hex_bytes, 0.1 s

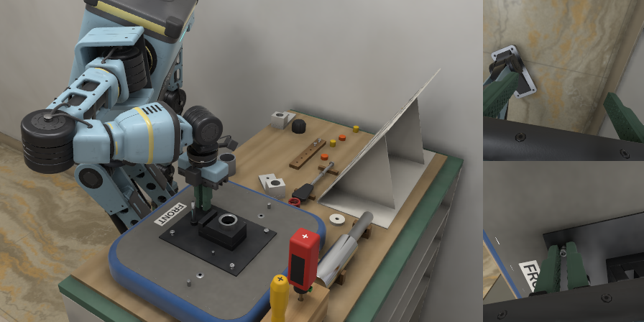R -91 721 942, -3 100 -1, 82 2 -57, 10. L -322 1308 1672, -4 100 9, 56 -6 83, 110. Base. Camera 1648, 0 54 84, 100 0 0

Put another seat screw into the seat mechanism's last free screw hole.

800800800800800800FED800800800800800800000800800800
